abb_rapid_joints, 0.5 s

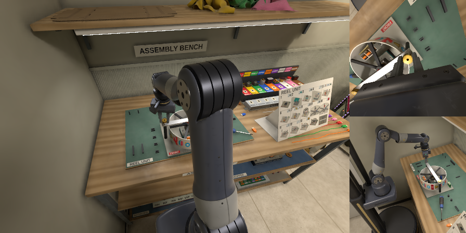R joints -7 31 80 0 69 -152, 524 60 170, 1 0 -100, 35 94 0, 26. Torso joints 519. Base. Camera 21 134 688, 69 -18 -70, -25 -97 0
MoveAbsJ [-7.2,31.1,79.8,0.1,68.8,-152.3], vmax, fine, tool0;
g_MoveTo 25.6;
Set_torso [519.0];
Set_base [0.0,0.0,0.0];

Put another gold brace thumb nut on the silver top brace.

MoveAbsJ [-7.1,31.6,80.0,0.3,68.5,-152.6], vmax, fine, tool0;
g_MoveTo 15.3;
Set_base [-0.1,0.0,0.0];
